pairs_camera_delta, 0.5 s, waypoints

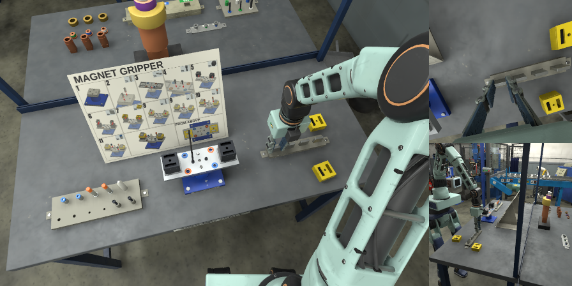R 201 11 870, 0 45 89, 97 -21 11, 29. Base. Camera 824, 0 -46 -89

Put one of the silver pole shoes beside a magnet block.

position x=-13 y=-33 z=-70 rotation rx=+0.0 ry=-0.1 rz=-0.2 grip=-6 | base forward=+0 left=+0 turn_left=+0.0
